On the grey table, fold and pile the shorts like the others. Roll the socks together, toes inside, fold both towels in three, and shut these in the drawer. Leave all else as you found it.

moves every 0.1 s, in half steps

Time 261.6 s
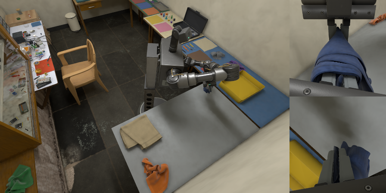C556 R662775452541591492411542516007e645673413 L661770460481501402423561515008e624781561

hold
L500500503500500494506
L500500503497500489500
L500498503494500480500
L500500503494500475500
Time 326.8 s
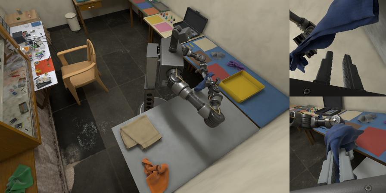C556 R653748470517525595599500483007e616716348 L663786501482494402570570483019e619771597

R503452497 L501500499494498475500
R503452497503500500500 L501500499494498475500
R501452499503500500500 L500500500495498473500
R501452499504500498500 L500500500495498473500
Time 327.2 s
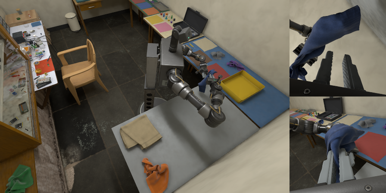C556 R653738470517523596599501483007e615711347 L663786501482494402582555482019e619770598

R503450497 L500500500495498473500
R503452497503500500500 L500498500495500473500
R503452497503500500500e496472496 L500498500495500473500
R501452499e497472500 L500500497494498475500
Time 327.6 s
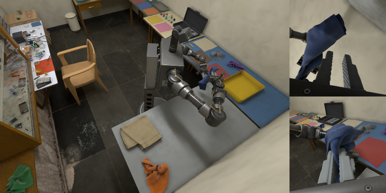C556 R654729469517521596598500483007e614707346 L663786501482494402590540481019e620769599

R501452499504500498500e496476499 L499500499494498475500
R503450500 L499500499495498473500
R504452498504500498500 L499498499495498473500
R504452498 L500500497495498473500
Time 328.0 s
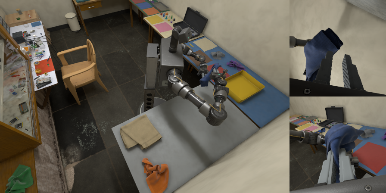C556 R655719469517519597598500483007e613702345 L663786500482493402596520481019e620769599

R503452500503498500500 L500500497495498473500
R503452500503498500500 L499500499495498473500
R503460500503500500500 L497500500495500479500
R503468500 L499500499497500483500
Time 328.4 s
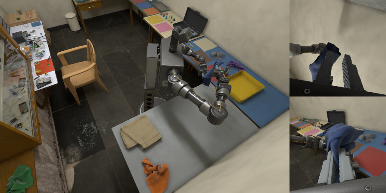C556 R655711469517517597599500483007e613698345 L663786500482493402598504481019e620768600

R500482500
hold
L500500500500500500500
hold
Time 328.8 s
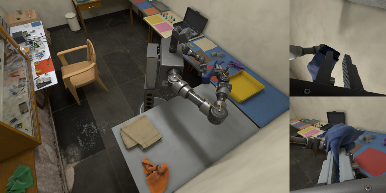C556 R655708469517517597599500483007e613697345 L663786500481493402598500481019e621768600

hold
hold
hold
hold
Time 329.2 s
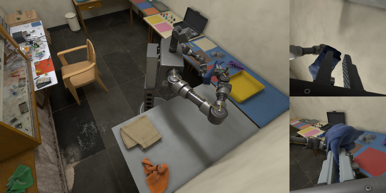C556 R655708469517517597599500483007e613697345 L663786500481493402598500481019e621768600

hold
hold
hold
hold
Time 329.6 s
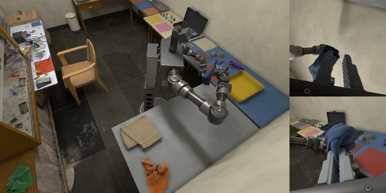C556 R655708469517517597599500483007e613697345 L663786500481493402598500481019e621768600

hold
hold
hold
hold
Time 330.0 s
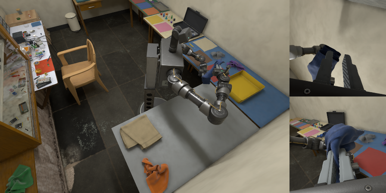C556 R655708469517517597599500483007e613697345 L663786500481493402598500481019e621768600

hold
hold
hold
hold
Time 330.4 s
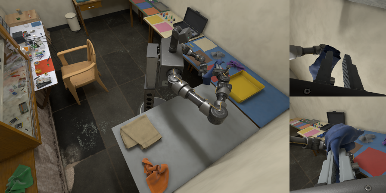C556 R655708469517517597599500483007e613697345 L663786500481493402598500481019e621768600

hold
hold
hold
hold
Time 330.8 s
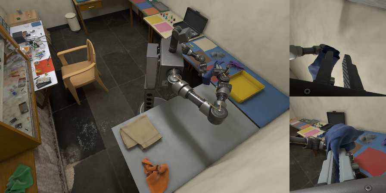C556 R655708469517517597599500483007e613697345 L663786500481493402598500481019e621768600

hold
hold
hold
hold
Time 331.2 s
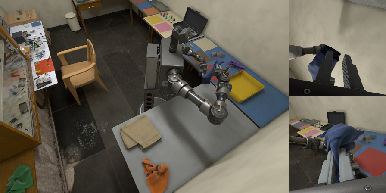C556 R655708469517517597599500483007e613697345 L663786500481493402598500481019e621768600

hold
hold
hold
hold
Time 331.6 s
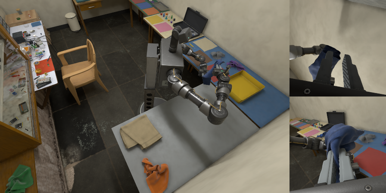C556 R655708469517517597599500483007e613697345 L663786500481493402598500481019e621768600

hold
hold
L500500500500500500540
R506502500500506500500 L500500500500494500540
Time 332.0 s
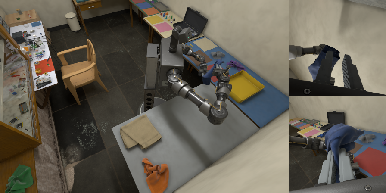C556 R656708469517517597598500483007e613697345 L663786500482493402598500482019e621768600

R513506498499512501500 L501500499501488499540
R521510498496518502500 L501498499503482500540
R525510499494522503500 L503498497503478500540
R527512498494526503500e504484504 L501498496503474500540
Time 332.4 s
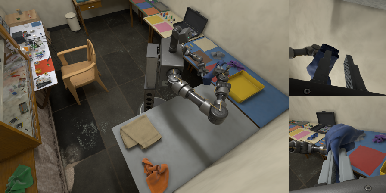C556 R660710469529520594595501470007e613697346 L663786499494495400600500494032e614772602

R528512496494528503500 L503498494503474500540
R527514495493528504500 L503498494503474500540
R527514495493528504500 L503498494503474500529
R527512495493528502500 L503498494503472500500
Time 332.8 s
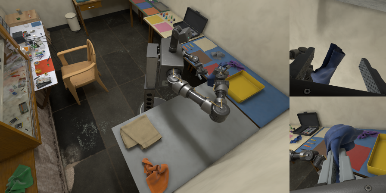C556 R665713468544524586589502454007e615693348 L664785498510497401599500510082e604776604

R525512496493528502500 L500498494503474500500
R523512496492528503500 L500498494503474500500
R523512496493528504500 L500498494503474500500
R523512496496526504500 L501498493501476501500e465516497
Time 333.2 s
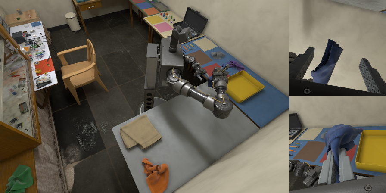C556 R670715467559529575579500438007e619689352 L664785497528499404596500528082e595780604

R521512495496526504500 L500498492501478501500
R521512495496528504500 L500496489500478500500
R518512495496530504500e527444547 L498496487500478500500
R517510497497528503500e526438554 L497496486500478500500
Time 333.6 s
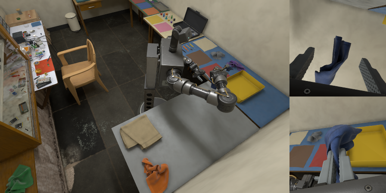C556 R674718466571533563566501425007e624681359 L664784495543500410590500543082e589784602

R518510495496528504500 L497496483500480500500
R518512495497528506500 L499496480500480500500
R517512494497530506500 L499496477500480500500
R517510494499530504500 L498498476500478500500
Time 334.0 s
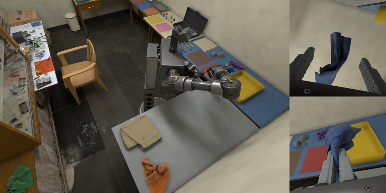C556 R678720465581537546548502413007e628667373 L664783490557500418582500557082e583789595

R515508495497528503500 L496496477500478500500
R514510494496528504500 L496496475500480500500
R514510494497530506500 L498496473500480500500
R514510494497530506500 L496498472500480500500
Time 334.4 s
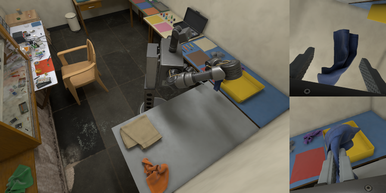C556 R681722465587539529531501405007e629650397 L664783485568500427573500568082e576795584

R513508493496528504500 L496496472500480500500
R510506493497524503500 L496496475500484500500
R505506494497520503500 L497498480500488500500
Re490484548 L498498490500492500500
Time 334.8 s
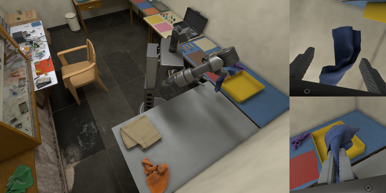C556 R682723463590542516517500401007e627643417 L663782481575500434566500575082e569799572

hold
L500500500
hold
R501500499500502500500
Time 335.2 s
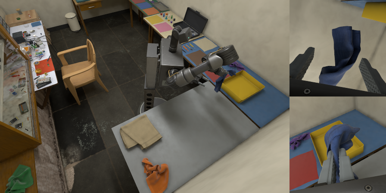C556 R682724463590542515516500401007e626642420 L663782481576500435565500576082e568800571

hold
hold
hold
hold
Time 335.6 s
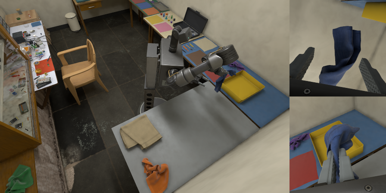C556 R682724463590542514516500401007e626642420 L663782481576500435565500576082e568800571

hold
hold
hold
hold
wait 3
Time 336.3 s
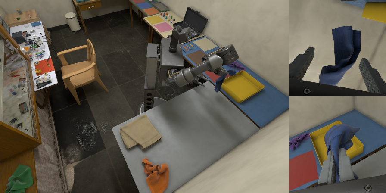C556 R682724463590542514516500401007e626642420 L663782481576500435565500576082e568800571

L504500501500506500500
L510502504500512500500
L519504506500518500500
L523506508500524500500
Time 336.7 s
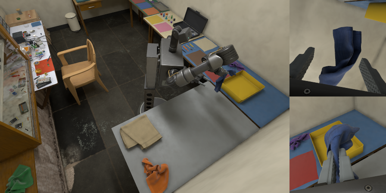C556 R682723463590542514516500401007e626642420 L665783481571500430570500571082e574798576

L522506509500528500500
L522506509500528500500
L522504509500528500500
L522506509501528499500
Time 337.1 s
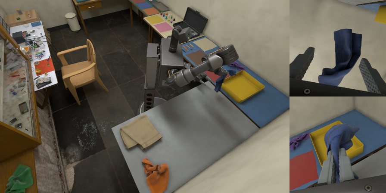C556 R682724463590542514516500401007e626642420 L669784483557500418582500557082e588793586

L520506511501528499500
L520506511500528500500
L522506512500528500500
L520506511500526500500
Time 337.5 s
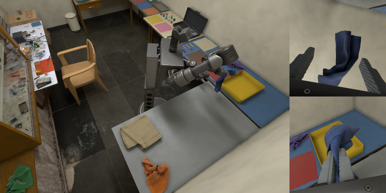C556 R682724463590542514516500401007e626642420 L674785485539500408592500539082e599786592

L517504508500522500500
L513502507501516501500
L506502503501510501500
L501500501
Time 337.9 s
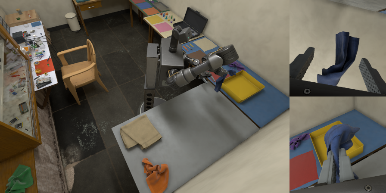C556 R683724463590542514516500401007e626642420 L676786487528500404596500528082e607782593

hold
hold
L510502498497504497500
L521506495493510499500
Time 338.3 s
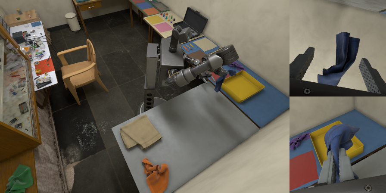C556 R682724463590542514516500401007e626642420 L676786487528500404596500528082e608781593

L534510490490518499500
R500500500 L538512486487524499500
L538510483484528499500
L532508481484528499500
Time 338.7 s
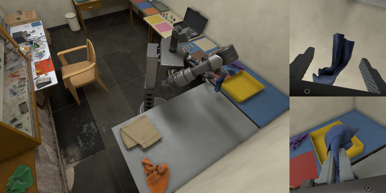C556 R682724463590542514516500401007e626642420 L683788485514492401599501514082e620777585

L526504478484526499500
L522502477484526499500
L519500474484524499500
L519498474487522499500
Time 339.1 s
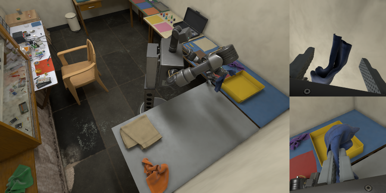C556 R682723464590542514516500401007e626642421 L689789480494479402600500493082e637768571

L515496473493514499500
L510498469
L503496462497502500500
L496492458
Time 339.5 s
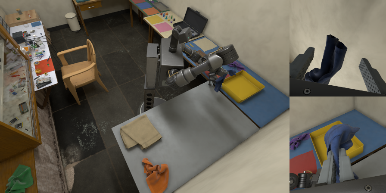C556 R682724463590542514516500401007e626642421 L691788475487477404599500487082e643762559

L489486454
L484484455
L485486461
L486490471
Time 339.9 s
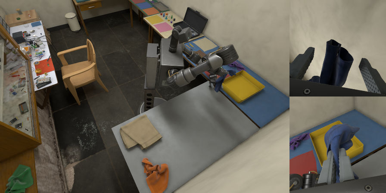C556 R682723463590542514516500401007e626642420 L689785465487476404599500487082e642764556

L492494485
hold
hold
hold
L500498500500500500494
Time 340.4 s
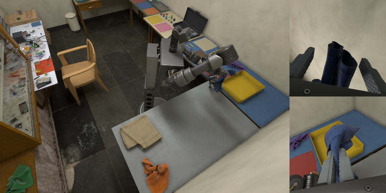C556 R682724463590542514516500401007e626642420 L688785463487476404599500487082e641765556

hold
L500500500
L500500500500500500494
hold
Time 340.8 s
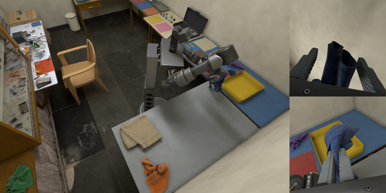C556 R682724463590542514516500401007e626642420 L688785463487476404599500487070e641765556

L500500500500500500494
L500500500
L500500500500500500494
hold
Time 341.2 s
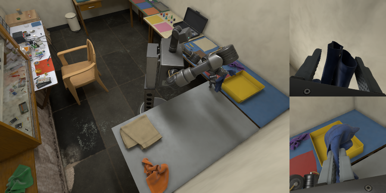C556 R682724463590542514516500401007e626642420 L688785463487476404599500487058e641765556

L500500500500500500494
hold
L500498500500500500494
hold
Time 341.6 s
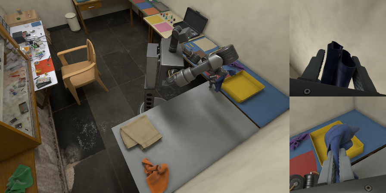C556 R682724463590542514516500401007e626642420 L688784463487476404599500487046e641765556

L500500500500500500494
hold
L500500500500500500494
hold
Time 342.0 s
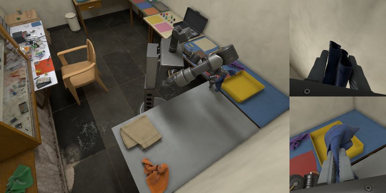C556 R682724463590542514516500401007e626642420 L688785463487476404599500487034e641765556

L500500500500500500494
hold
L499500499500500500494
hold
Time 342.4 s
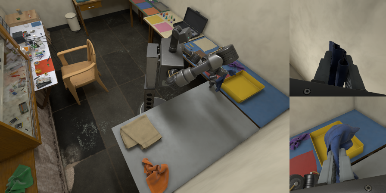C556 R682724463590542514516500401007e626642420 L688785463487476404599500487022e641765555

L499500501500500500494
hold
L500498500500500500494
hold
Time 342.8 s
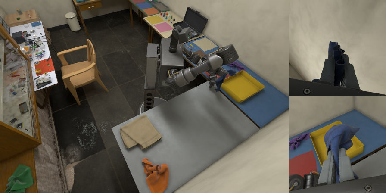C556 R682724463590542514516500401007e626642420 L688785463487476404599500487010e641765556

L500500500499500499497
hold
L500500500500500500497
hold
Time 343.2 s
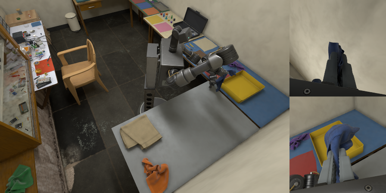C556 R682724463590542514516500401007e626642420 L688785463487475404599499487004e642765555

hold
hold
hold
L500500500500500500504
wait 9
R503500497501494499500 L496498502501500501500
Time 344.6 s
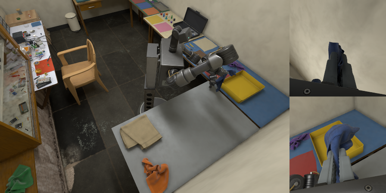C556 R682723464590542515516500401007e626642420 L688784463487476404599500487004e642765555

R505500494501486499500 L490498502503502506500
R508502488503478500500 L486496503503504508500
R511502486503470497500 L484494502505506510500
R512504484503468497500 L482490502506506511500
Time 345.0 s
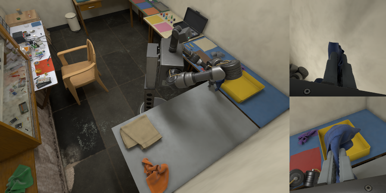C556 R684724462587541527530501404007e630651397 L686784464486477404599505485004e640766558

R512504484503466497500 L480486503506506511500
R511502488504466496500 L479482508505506513500
R510502490503466494500 L479480511505506513500
R508504491503464494500 L479478511506506511500
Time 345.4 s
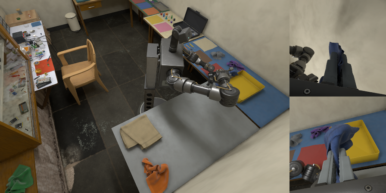C556 R687725459578539549552501415007e627676366 L681780465484480403597515481004e638768563

R507504493503464494500 L479476508506506511500
R507506493504464496500e466564443 L479474505505504513500
R507508493504466496500e470546458 L479474508505504513500
R507508493504468496500e475540465 L480472509506506514500
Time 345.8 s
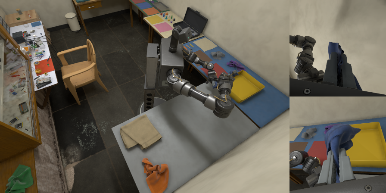C556 R688727458566535566571501429007e621689354 L677775466483482403595523479004e635770568

R505510491504470496500e481540474 L479470508506506520500
R507514490505474494500e485534481 L479468508509506525500
R508518491507478496500e493528490 L479466508509504528500
R510520493506480497500e497528494 L476460508509504531500
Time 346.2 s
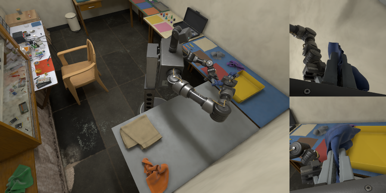C556 R690730456555531578582501442007e618696350 L673768467482486403588541478004e632773571

R510522493506480497500 L475454509509504531500
R510526493506480497500 L475450509511504532500
R510530493506480497500 L478448509511504532500
R508532494506480497500 L476446508511506532500
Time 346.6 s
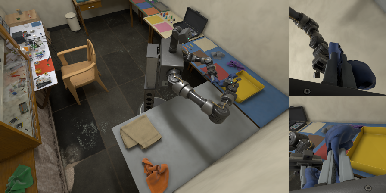C556 R692734454546527585588501452007e618702349 L669760469483488402578559479004e629775574

R507534496506482497500 L478444509509506531500
R506532497506482497500 L479442508509504531500
R503530500507482496500 L479442508511504532500
R500530500506482497500 L480440506511504532500
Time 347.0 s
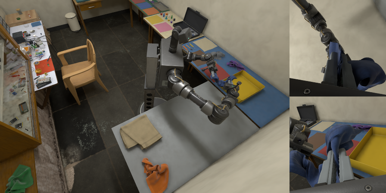C556 R693742454534522592594500465007e620708351 L664747471482492402561578483004e629775574

R496530502504484498500 L483442506511504529500
R492528500504488498500 L485442505511504529500
R484530502503492500500 L486440506511502529500
R479528502503492500500 L486438506508502529500
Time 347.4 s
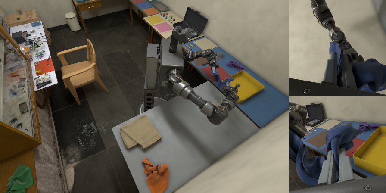C556 R691747454527520594596501472007e621712352 L661737471482495402545588487004e633771574

R472530504503492500500 L486434506508502529500
R468530502501492499500 L487434505509502528500
R461530504501492499500 L487432505511500529500
R456530506501492499500 L487432505509500531500
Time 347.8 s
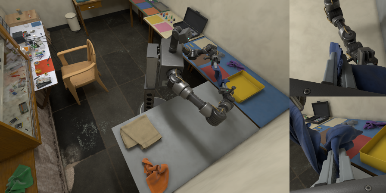C556 R684754454522518596598500478007e620716351 L658722473482498402524597494004e638766573

R455530507503494500500e490510493 L490434505509502528500
R461524507501494501500e493508496 L492442503506502522500
R472516504500494500500e494508497 L494456503505500518500
R483512503500496500500e496504496 L497478503503500511500
